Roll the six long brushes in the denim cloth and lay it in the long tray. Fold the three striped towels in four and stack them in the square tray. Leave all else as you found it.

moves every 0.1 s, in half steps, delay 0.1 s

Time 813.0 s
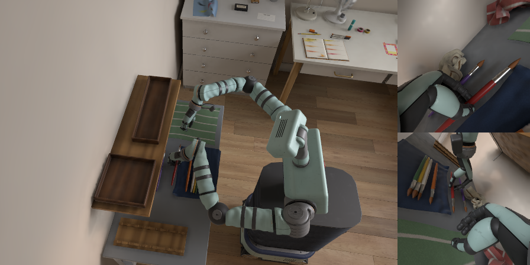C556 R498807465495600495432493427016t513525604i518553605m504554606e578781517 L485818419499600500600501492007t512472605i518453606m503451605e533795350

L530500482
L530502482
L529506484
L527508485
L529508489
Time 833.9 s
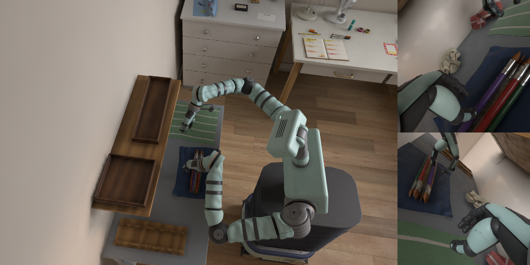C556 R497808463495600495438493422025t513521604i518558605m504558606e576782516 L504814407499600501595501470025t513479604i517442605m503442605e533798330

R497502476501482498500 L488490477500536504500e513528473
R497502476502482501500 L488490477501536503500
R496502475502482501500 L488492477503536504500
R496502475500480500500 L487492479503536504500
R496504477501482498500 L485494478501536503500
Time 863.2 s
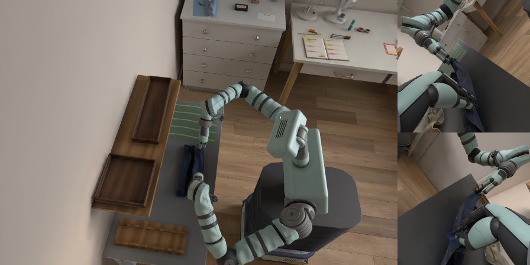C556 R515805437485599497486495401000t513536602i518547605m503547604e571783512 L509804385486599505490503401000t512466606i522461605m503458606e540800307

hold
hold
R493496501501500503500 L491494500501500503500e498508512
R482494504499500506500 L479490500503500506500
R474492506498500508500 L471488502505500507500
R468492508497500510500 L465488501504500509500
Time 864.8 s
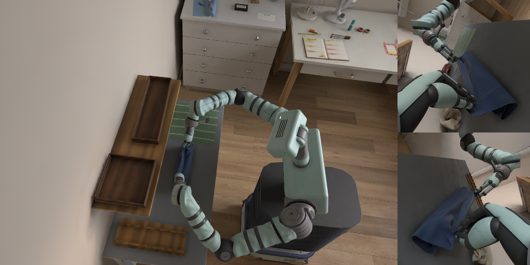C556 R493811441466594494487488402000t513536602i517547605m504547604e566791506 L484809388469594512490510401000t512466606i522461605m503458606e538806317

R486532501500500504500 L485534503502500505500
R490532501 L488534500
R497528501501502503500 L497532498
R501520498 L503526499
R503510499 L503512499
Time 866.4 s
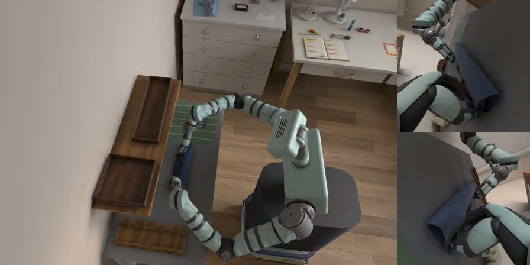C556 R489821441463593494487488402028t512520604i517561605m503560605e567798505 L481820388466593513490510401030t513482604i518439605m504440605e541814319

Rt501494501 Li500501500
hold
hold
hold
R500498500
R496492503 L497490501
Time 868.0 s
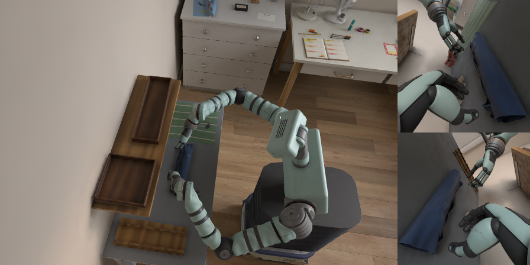C556 R489811441468595505457490410032t513517605i517561605m503561605e565789506 L480810389468595503521510403031t513482605i518439605m503439605e538807318

R503496499
R503496499498502499500t500497500i500503500m500503500 L502498501501498498500t500503500i500497500m500497500
R504496497497508496500t500492500i500508500m500509500 L504496505503492495500t500509500i500491500m500491500
R505496496497516496500t500486500i500513500m500514500 L507494508505486491500t500514500i500486500m500486500
R506494494496522495500t500483500i500517500m500517500 L509494509507482488500t500517500i500483500m500483500
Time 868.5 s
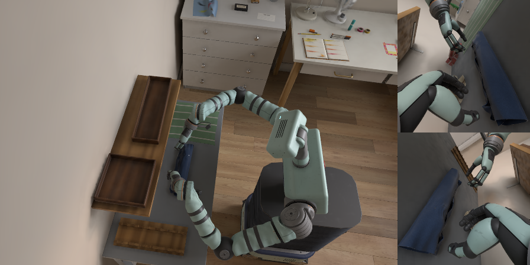C556 R489810441470595505453489412040t513513605i517566605m503566605e565789506 L481810390470595503525511404040t513487605i518434605m503434605e538807318

R506494494495524493500t500481499i500518500m500518500 L508494511508480486500t500519499i500482500m500482500
R506496494494524490500t500484498i500515499m500516500 L508494511508478486500t500516498i500485499m500484500e497502517
R506496494493526492500 L508496511508476486500
R507494495495526493500 L509496512508478486500
R507494495495526493500 L509494512508478486500
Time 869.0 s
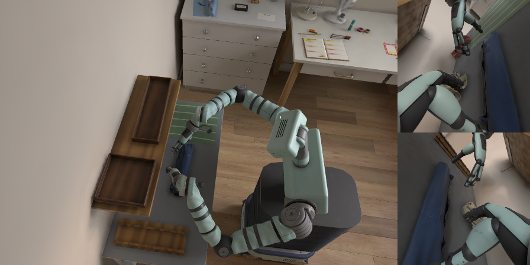C556 R490810440478597506433489427081t513491603i517588605m503589605e565787506 L483809393482598505546513412081t513509603i518412604m503411605e538807321

R506496494495526493500t500499500i500501500 L508494511509478484500t500501500
R506494494495524493500 L508494511509478484500
R506494494495524493500 L508494511508478486500
R506496494496526491500 L509494512508476486500
R505496496495526493500 L509494512508476486500
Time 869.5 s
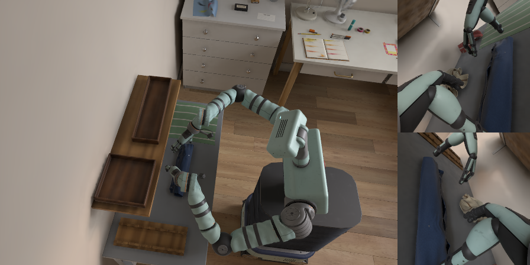C556 R492810438487599506417492445081t513489603i517588605m503589605e563784504 L485808397495599510565511425081t512511603i518411604m503410605e537805322

R505496496495526493500 L508496511508478486500
R505496496493526492500 L508496511509478484500
R505496496493524492500 L509496509509478484500
R506496497495524493500 L510496510508478486500
R506496497495526493500 L509498512508478486500
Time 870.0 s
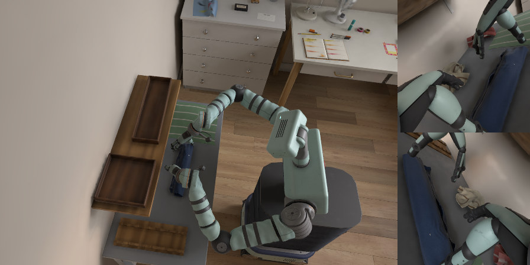C556 R493810437496600502406497467081t513489603i517588605m503589605e561781502 L487808400506598518581505442081t512511603i518411604m503410605e536804324

R507498495494526494500 L508500511511478488500
R508500493495526497500 L508500511514478492500
R508502493494526499500 L510502510516478493500
R507504495493526501500 L512504511517480494500
R506504494493526501500 L510506510516480495500
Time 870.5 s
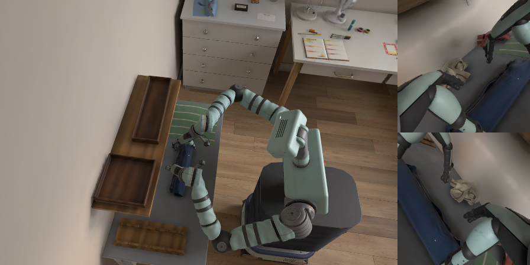C556 R494810436500600496400499492081t513489603i517588605m503589605e560779501 L489809404511594532592503461081t512511603i518411604m503410605e536806325

R506508494493524501500 L509510509516478495500
R506514497495520502500 L509516509514482496500
R505520498497516501500 L509520509511488497500
R504526497 L504526505505494498500
R503532499500502500500 L503532502e513530505
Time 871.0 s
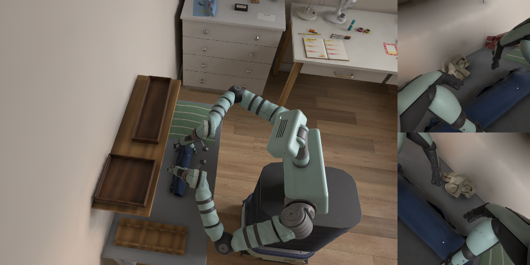C556 R495815435498600492401499511081t513489603i517588605m503589605e559780500 L491814407508589545597503476081t512511603i518411604m503410605e539812324

R503530499 L503532499
R503524499 L503524499
R503512499 L503512499
hold
Rm501500500
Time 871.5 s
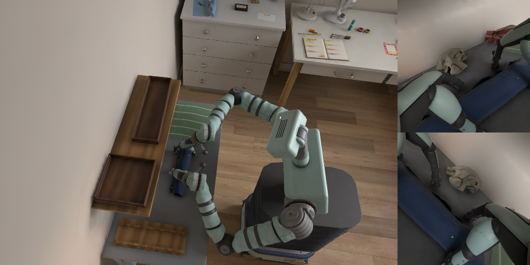C556 R495821435497600492401498512081t513489603i517588605m503590605e559784500 L491821407508589545597503476081t512511603i518411604m503410605e542818324

hold
hold
hold
hold
hold
Rm501499501
hold
hold
hold
hold
hold
hold
hold
hold
Rm501499500
hold
hold
hold
hold
hold
hold
hold
hold
hold
hold
hold
hold
Rm501499501
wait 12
Rm501498500
hold
hold
hold
hold
hold
Rm500499500
hold
hold
hold
Rm500499501
hold
hold
hold
hold
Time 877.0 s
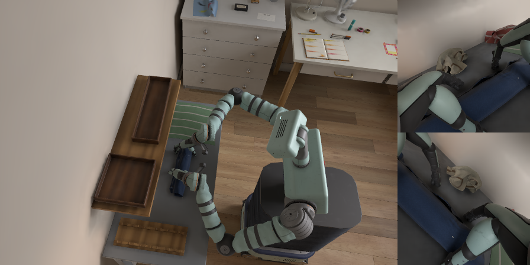C556 R495821435497600492401498512081t513489603i517588605m503590605e559784500 L491821407508589545597503476081t512511603i518411604m503410605e542818324

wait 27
Rt500510501i500495501m500495500
Ri500495501
Ri500496500
R505498498t500506500m500494500
Rt500507500m500494500
Rt500507500m500494500
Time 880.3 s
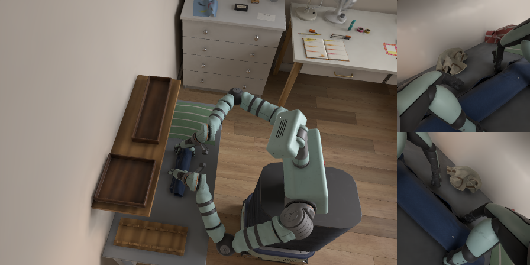C556 R495821435497600492401498511070t513500604i517580607m504586605e560784500 L491821407508589545597503476081t512511603i518411604m503410605e542818324

Rt500507500m500494500
R500500500t500508500m500494500
Rt500507500i501507498m500494501
Rt500507500m500494501
R503498499m500494501
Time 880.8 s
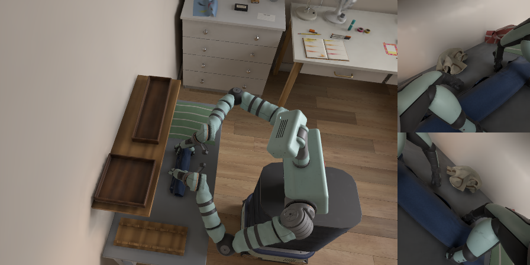C556 R495821435498600492401498511060t513509604i518582606m504579605e559784500 L491821407508589545597503476081t512511603i518411604m503410605e542818324

Rt500505500
R503500499m500495500
Rt500503500m500495500
Rt500503500m500495500
R503498499i500503499m500495500
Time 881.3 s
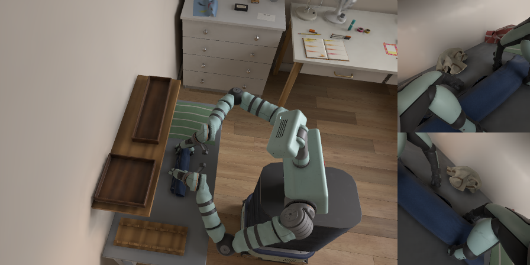C556 R495821435497600492401498511055t512513604i518584606m504575605e559784500 L491821407508589545597503476081t512511603i518411604m503410605e542818324

Rt500503500m500495500
Rm500495500
Rt500502500m500495500
Rt500502500m500495500
Rm500495500
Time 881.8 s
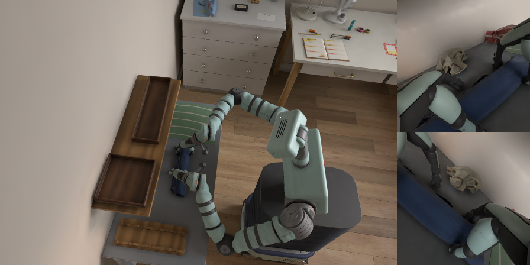C556 R495821435497600492401498511051t512514604i518585606m504571605e559784500 L491821407508589545597503476081t512511603i518411604m503410605e542818324

R502500501t500503500m500495500
hold
Rt500498500m500495500
hold
R503498499m500495500
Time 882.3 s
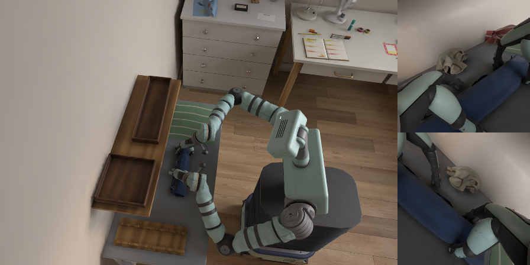C556 R495821435497600492401498511050t512514604i518585606m504569605e560784500 L491821407508589545597503476081t512511603i518411604m503410605e542818324

hold
R503500499t500499500m500495500
Rt500499500
R503498499m500495500
Rt500499500
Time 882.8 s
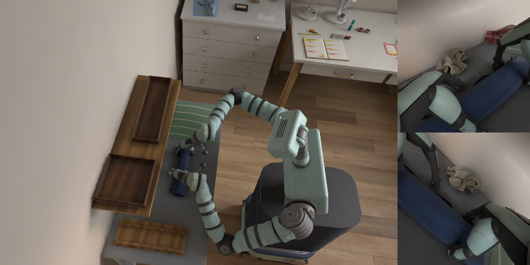C556 R495821435497600492401498511052t512511604i518585605m504566605e560784500 L491821407508589545597503476081t512511603i518411604m503410605e542818324

R503500499m500495500
Rt500499500m500495500
hold
R503498499m500495500
Rm500495500
R503500499m500495500
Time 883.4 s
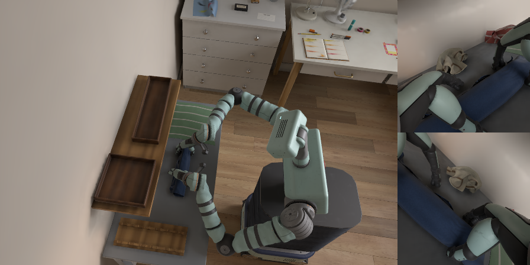C556 R495821435497600492401498511053t512509604i518585605m504563605e559784500 L491821407508589545597503476081t512511603i518411604m503410605e542818324

Rm500494499
hold
R503498499t501500500
R503498499m500495500
Rm500495500
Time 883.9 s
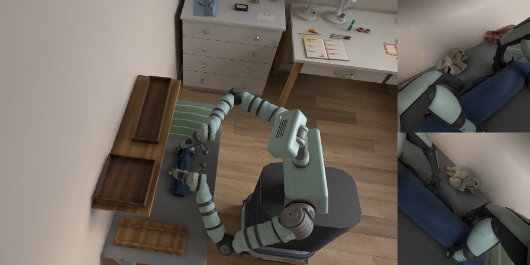C556 R495821435498600492401498511052t513508604i518585605m504560605e559784500 L491821407508589545597503476081t512511603i518411604m503410605e542818324

hold
R503500499m500494500
Rt500501500
Rm500494499
R503500499t499501500m500493499
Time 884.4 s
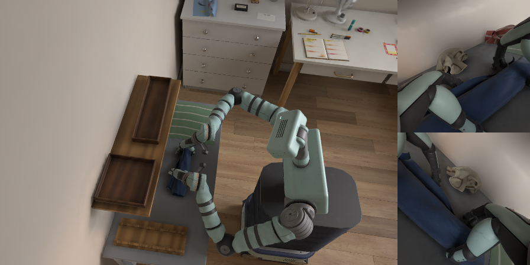C556 R495821435497600492401498511052t513507604i518585605m504557606e559784500 L491821407508589545597503476081t512511603i518411604m503410605e542818324

hold
hold
Rt500501500m500493499
R503498499t500502500m500498499
R504498500t500508500i500498500m500497498
Rt500515500i500494502m500495498
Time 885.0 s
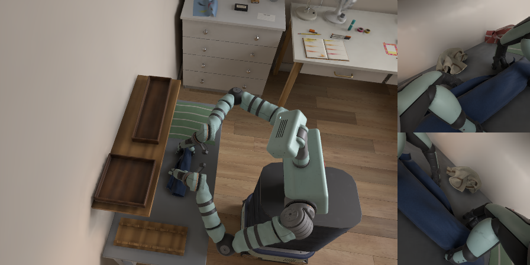C556 R495821435497600492401498511053t513504604i518585605m504554606e559784500 L491821407508589545597503476081t512511603i518411604m503410605e542818324

R504498500t500518499i499492502m500494498
hold
R503500499m500492497
R503500499t500516498i500498500
Ri500498500
